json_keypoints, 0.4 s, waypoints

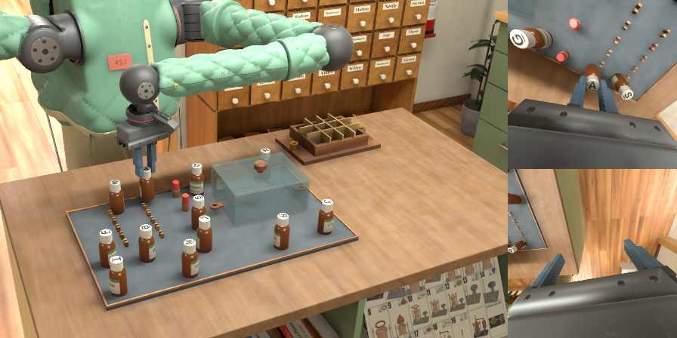R 598 -620 284, 0 0 -100, 0 -100 0, 110. L 582 -182 100, 2 0 -100, 15 -99 1, 22. Base. Camera 1794 -727 861, -71 50 -50, 56 83 4
{"right": {"points": [598.2, -619.9, 403.6, 597.9, -554.7, 283.6, 598.0, -684.7, 283.5]}, "left": {"points": [579.4, -181.1, 220.2, 585.0, -202.5, 100.3, 578.5, -160.6, 100.1]}, "base": [0.0, 0.0, 0.000]}

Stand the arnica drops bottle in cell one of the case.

{"right": {"points": [598.3, -619.4, 403.7, 597.8, -554.4, 283.7, 597.9, -684.4, 283.7]}, "left": {"points": [581.5, -68.9, 306.3, 586.7, -79.1, 186.4, 581.6, -59.6, 186.3]}}
